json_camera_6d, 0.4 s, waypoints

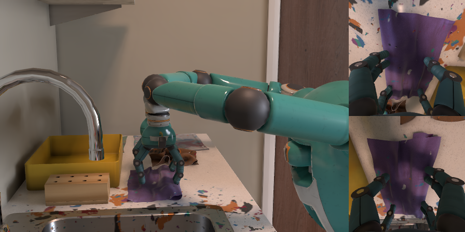R -52 147 1265, 1 98 18, 99 -3 11, 74, tips 0 -46 146, 12 45 147, -12 45 147. L -41 167 1159, 0 98 18, -99 2 -10, 74, tips 0 46 146, 12 -45 147, -12 -45 147. Base. Camera 412, -1 -98 -18
{"right": {"position": [-0.052, 0.147, 1.265], "rotation": [-0.117, -0.183, 0.976, 0.993, -0.031, 0.113], "gripper": 0.074, "thumb": [0.000, -0.046, 0.146], "index": [0.012, 0.045, 0.147], "middle": [-0.012, 0.045, 0.147]}, "left": {"position": [-0.041, 0.167, 1.159], "rotation": [0.105, 0.181, -0.978, -0.994, 0.024, -0.103], "gripper": 0.074, "thumb": [0.000, 0.046, 0.146], "index": [0.012, -0.045, 0.147], "middle": [-0.012, -0.045, 0.147]}, "base": [0.000, 0.000, 0.000]}

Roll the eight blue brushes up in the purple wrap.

{"right": {"position": [-0.029, 0.138, 1.266], "rotation": [-0.116, -0.183, 0.976, 0.993, -0.031, 0.113], "gripper": 0.075, "thumb": [0.000, -0.047, 0.146], "index": [0.012, 0.045, 0.147], "middle": [-0.012, 0.046, 0.147]}, "left": {"position": [-0.019, 0.157, 1.159], "rotation": [0.105, 0.182, -0.978, -0.994, 0.024, -0.103], "gripper": 0.074, "thumb": [0.000, 0.046, 0.146], "index": [0.012, -0.045, 0.147], "middle": [-0.012, -0.045, 0.147]}, "base": [0.000, 0.000, 0.000]}
